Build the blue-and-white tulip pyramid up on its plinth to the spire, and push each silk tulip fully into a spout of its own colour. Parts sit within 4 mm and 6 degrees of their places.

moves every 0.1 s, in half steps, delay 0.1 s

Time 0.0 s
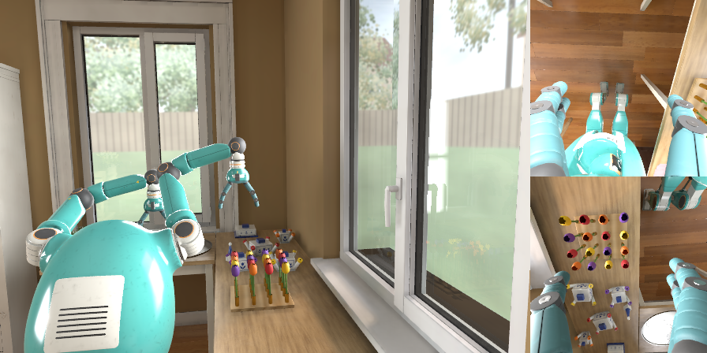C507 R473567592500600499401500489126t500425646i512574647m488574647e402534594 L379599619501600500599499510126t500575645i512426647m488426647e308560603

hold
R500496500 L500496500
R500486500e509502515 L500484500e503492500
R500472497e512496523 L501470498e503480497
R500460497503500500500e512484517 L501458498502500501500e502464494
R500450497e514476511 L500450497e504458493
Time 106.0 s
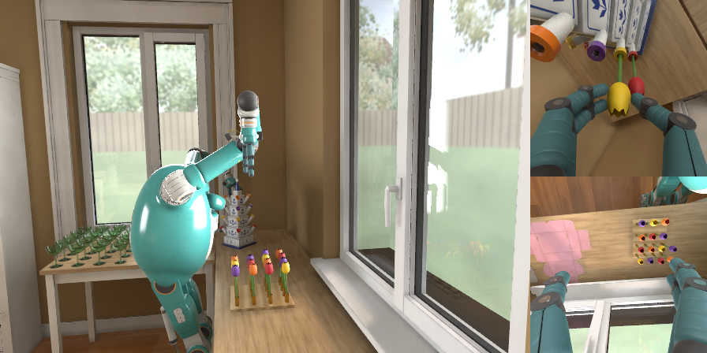C507 R486529543499600500490500600126t500425646i512574647m488574647e482506609 L453599825536591481425540552029t500525645i512478646m488479646e395522776

L483456508t500507500e483492495
L482440507502504499500t500504500
L503424485503516498500
L529420456506530498500
L553430429509538495500
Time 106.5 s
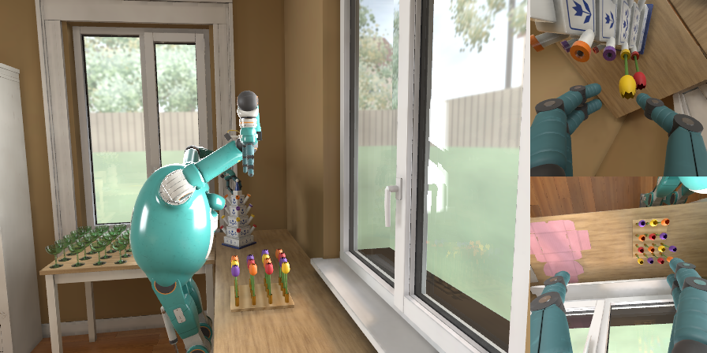C507 R486529543500600500490500600126t500425646i512574647m488574647e482506609 L452583824536591480430540559046t500532645i512469647m488470646e391519774

L570448411511540494500
L575466399508540494500
L573476396508538494500
L570484393507538492500
L567488388505536493500e511512507
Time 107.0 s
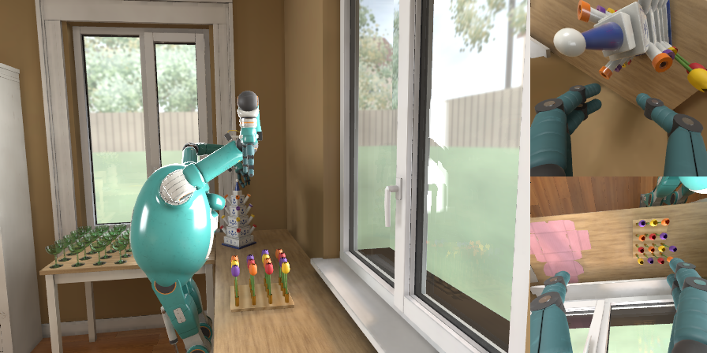C507 R486529543499600500490500600126t500425646i512574647m488574647e482506609 L471572798532592475459537584046t500532645i512469647m488470646e389515772

L561494384505536493500
L558498384505536491500
L553502384505534491500
L550506380505534493500
L546508379504534492500
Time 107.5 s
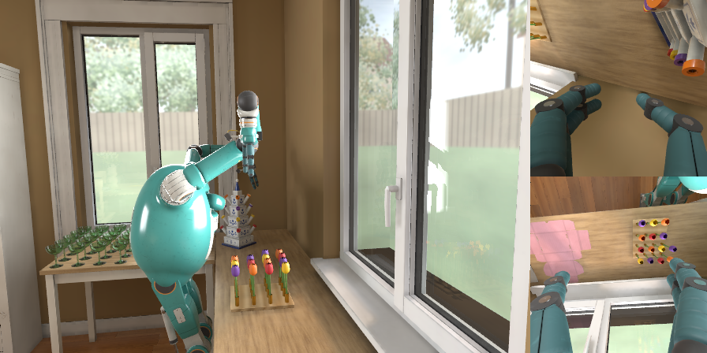C507 R486529543500600500490500600126t500425646i512574647m488574647e482506609 L487571765529591470492533594046t500532645i512469647m488470646e394518774

L542510377505534491500
L537514376505534491500
L532518377504532492500
L529518377503532490500e575532504
L525520375503532490500e580532498
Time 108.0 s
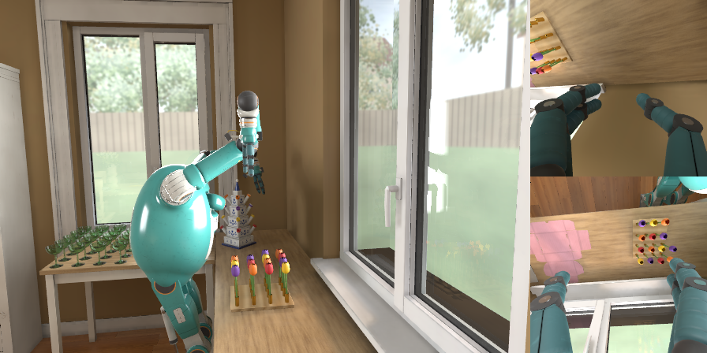C507 R486529543500600500490500600126t500425646i512574647m488574647e482506609 L497575731526590466525528593046t500532645i512469647m488470646e411527778

L520524374504532489500
L515526375504532489500
L511530373503532490500
L508530373503532490500
L504534374504530489500
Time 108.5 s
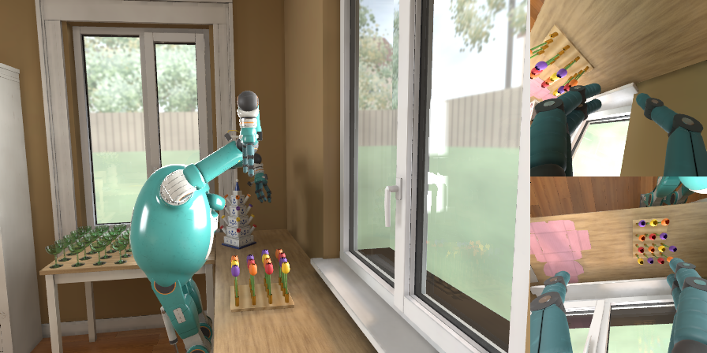C507 R486529543499600500490500600126t500425646i512574647m488574647e482506609 L501582695523589461555521581046t500532645i512469647m488470646e436537774

L500536375503530488500
L495538376501530489500
L492542378503530490500e585530430
L491544379501530489500
L488548379501530489500
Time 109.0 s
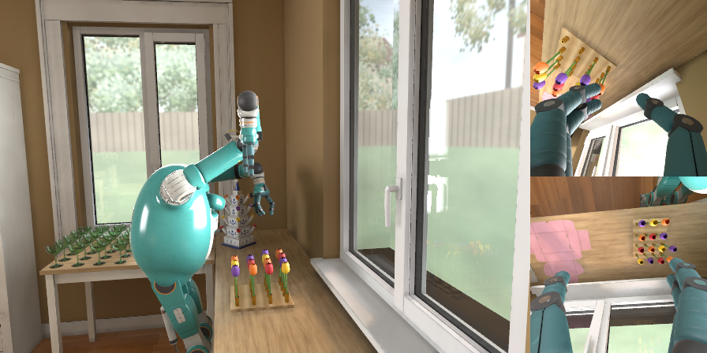C507 R486529543499600500490500600126t500425646i512574647m488574647e482506609 L500593661520588458577512562046t500532645i512469647m488470646e462547758

L485554382501528489500
L484558387503528488500
L486562399501528489500
L490562413500524490500e528538426
L494554438499514493500
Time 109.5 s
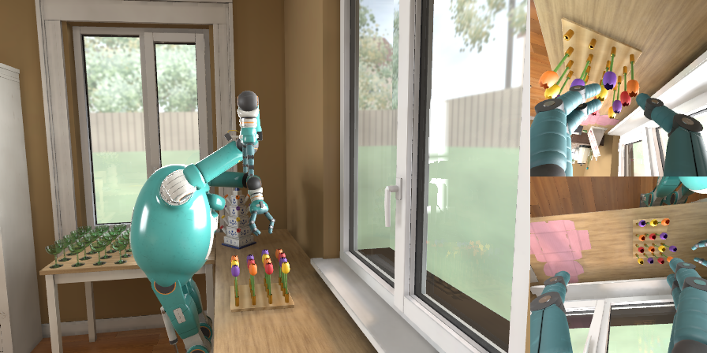C507 R486529543499600500490500600126t500425646i512574647m488574647e482506609 L496608630517587454592503539046t500532645i512469647m488470646e478559733

L500542462499506496500
L502524483
hold
L500500500500500500500
hold
L499502498
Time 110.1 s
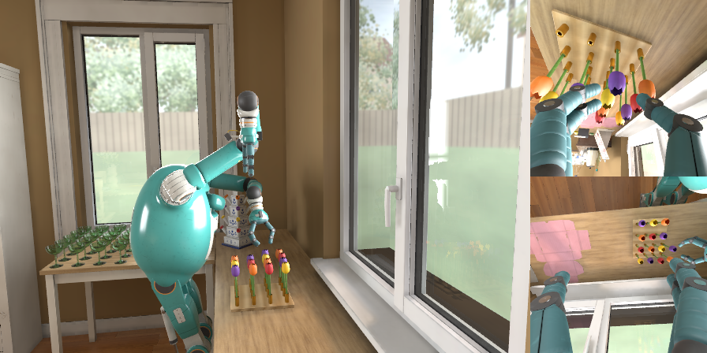C507 R486529543500600500490500600126t500425646i512574647m488574647e482506609 L496616623517587453594500535046t500532645i512469647m488470646e480564725

L501514492
L503530485
L505538481
L507540479t500497500i500503500m500502500
L506536482t500496500m500503500
